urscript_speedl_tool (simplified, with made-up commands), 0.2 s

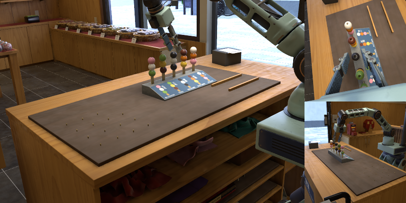R 78 278 1398, 36 88 32, 66 0 -75, 41. Base. Camera 468, -2 35 94, 100 5 0

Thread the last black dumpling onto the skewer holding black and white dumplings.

speedl(in_tool([0.031, 0.125, -0.114, 0.00, 0.00, 0.00]), a=5)
rq_move(178)
set_base([0.000, 0.000, 0.00])
